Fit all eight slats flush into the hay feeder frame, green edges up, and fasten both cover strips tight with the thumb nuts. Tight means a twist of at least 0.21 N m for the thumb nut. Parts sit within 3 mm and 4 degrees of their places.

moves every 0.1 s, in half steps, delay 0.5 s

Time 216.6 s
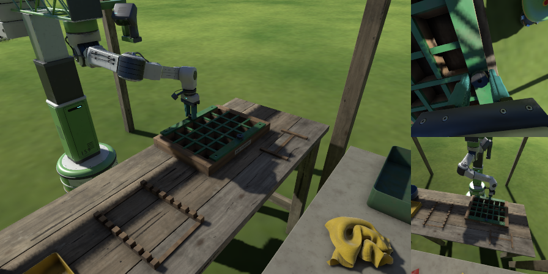C532 R476670571500600500422500563039e427581508

R500496500500388500500
R500500502500388500500e504488504
R500500500500390500500
R500500500500390500500e504488506
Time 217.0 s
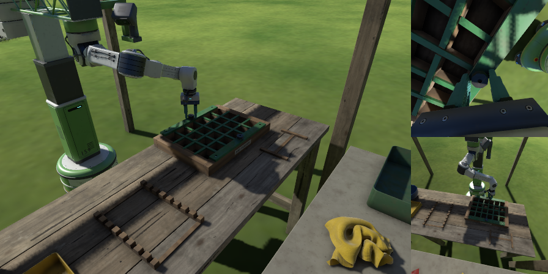C532 R476670571500600500401500489039e427578509

R500500500500388500500
R500498500500388500500e504488506
R500498500500388500500
R500500500500388500500e504490506
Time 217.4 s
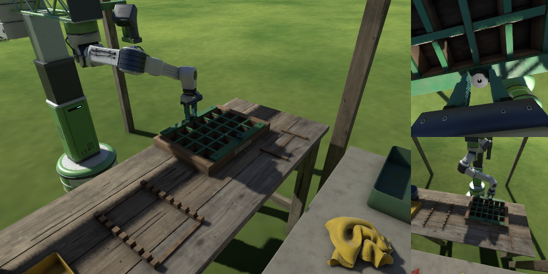C532 R476670572500600500448500415039e428575510

R498500500502396500461
R500498500500432500500
R500498500500470500500
hold
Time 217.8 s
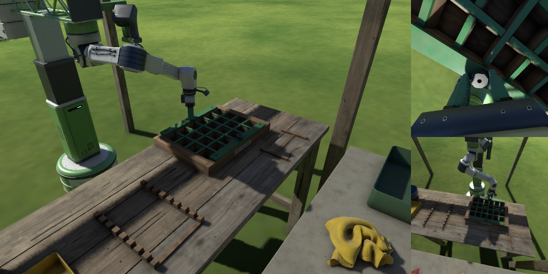C532 R476670571500600500524500403039e429572511

R500500500500506500500
R500500500500544500500e502498502
R500500500500586500500
R500500500500608500500e498508496
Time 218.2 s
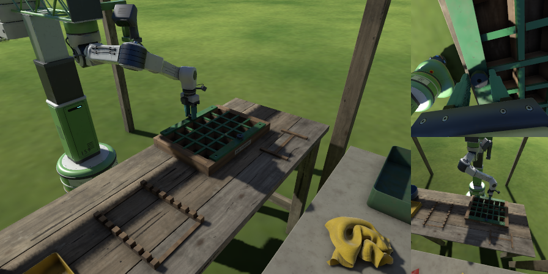C532 R476670571500600500574500432037e429572511

R500500500500612500500
R500500500500612500500e498510496
R500500500500610500500
R500500500500610500500e500506500
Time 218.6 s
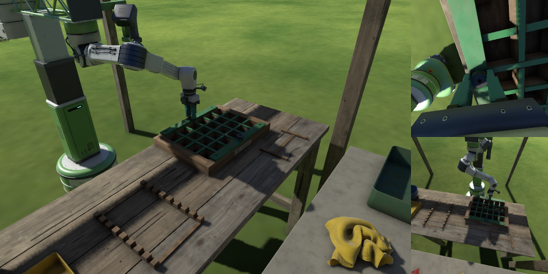C532 R476670572500600500568500427031e429572511

R500500500500612500500
R500500500500612500500
R500500500500612500500e496512494
R500500500500612500500
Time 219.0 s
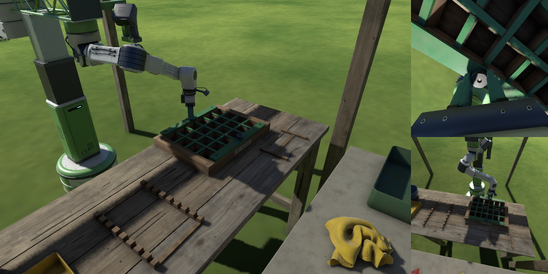C532 R476670572500600500486500401031e428574510

R500500500500612500500e500508500
R500500500500612500500
R500500500500612500500
R500500500500610500500e498516498
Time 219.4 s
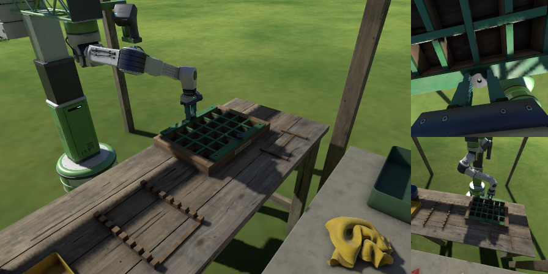C532 R476670572500600500420500441031e428577509

R500500500500610500500
R500500500498612500500e498510496
R500500500498612500500
R500500500500612500500e498512496
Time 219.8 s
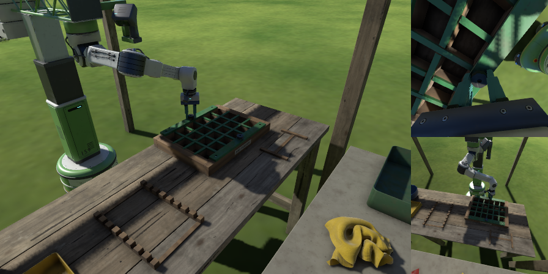C532 R476670572500600500400500507031e427578509

R500500500500612500500
R500500500500612500500e498516498
R500500500500612500500
R500500500500612500500e494520496
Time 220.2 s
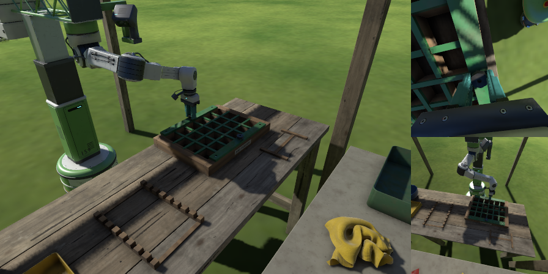C532 R476670572500600500443500582031e426582508

R500500500500610500500
R500500500500610500500e496518498
R500500500500612500500
R500500500500612500500e496518498
